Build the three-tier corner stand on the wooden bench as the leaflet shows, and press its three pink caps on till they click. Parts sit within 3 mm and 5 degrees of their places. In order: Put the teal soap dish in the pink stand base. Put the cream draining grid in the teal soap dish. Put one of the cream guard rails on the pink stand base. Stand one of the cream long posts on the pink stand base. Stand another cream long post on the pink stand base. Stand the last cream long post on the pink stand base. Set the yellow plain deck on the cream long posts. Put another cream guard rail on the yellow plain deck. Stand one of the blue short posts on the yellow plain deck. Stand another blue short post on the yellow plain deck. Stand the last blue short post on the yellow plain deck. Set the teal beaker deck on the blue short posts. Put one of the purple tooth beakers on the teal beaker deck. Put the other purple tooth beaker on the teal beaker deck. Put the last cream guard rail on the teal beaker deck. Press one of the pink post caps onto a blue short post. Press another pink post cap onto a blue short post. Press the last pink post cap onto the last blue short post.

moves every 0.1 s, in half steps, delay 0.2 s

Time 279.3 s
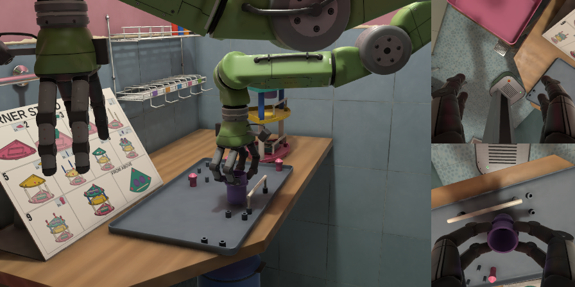C516 R510588477500600500439500421030t518477631i518523631m482523631r482476631e586516466 L455538379500600500490500600126t518574647i518426647m482426647r482574647e528498386

hold
hold
R502498502
hold
R502492504500502500500
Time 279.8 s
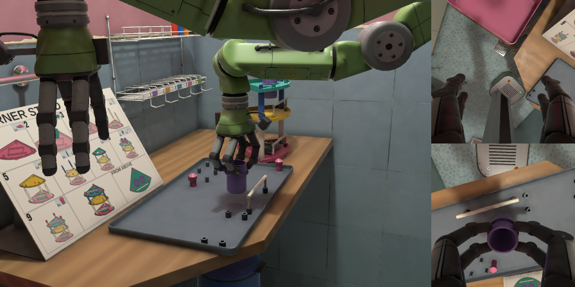C516 R510583476500600500439500421030t518477631i518523631m482523631r482476631e586514466 L455538379500600500490500600126t518574647i518426647m482426647r482574647e528498386

R505482510500504500500
R509468522500512500500
R514454537500522500500
R517444551500530500500
R519440559500536500500t500508495i500487494m500488495r500511496
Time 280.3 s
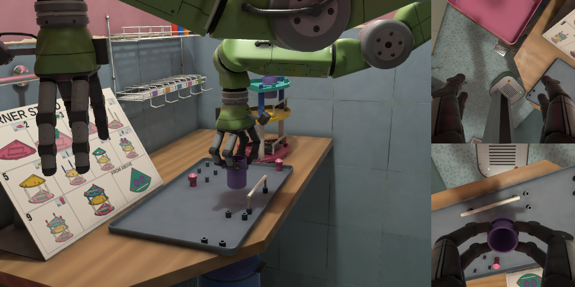C516 R510579479500600500436500423030t518477631i518523631m482523631r482476631e587513466 L455538379500600500490500600126t518574647i518426647m482426647r482574647e528498386

R519440563500538498500t500509494i500486493m500487494r500513495
R520438565500538498500t500510494i500485493m500486494r500514495
R522438565500538498500
R522438565500540500500t500509495i500487494m500487494r500512495
R519440563500540500500t500510494i500485493m500485493r500514494
